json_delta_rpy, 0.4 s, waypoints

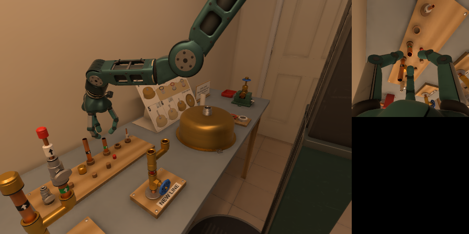R 538 196 117, -1 0 -100, -99 12 1, 38, tips 0 -27 153, 24 14 153, -24 14 152. Base. Camera -23 510 467, 51 -74 -44, -82 -57 1

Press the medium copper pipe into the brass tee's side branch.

{"arm": {"position": {"x": 1.6, "y": 0.2, "z": -6.4}, "rotation": {"roll": -0.1, "pitch": -0.6, "yaw": 0.0}, "grip": 0.24, "thumb": {"thumb_x": 0.0, "thumb_y": 2.5, "thumb_z": 0.0}, "index": {"index_x": -2.6, "index_y": -1.5, "index_z": 0.0}, "middle": {"middle_x": 2.2, "middle_y": -0.8, "middle_z": 0.0}}, "base": {"forward": -0.1, "left": 0.0, "turn_left": 0.0}}
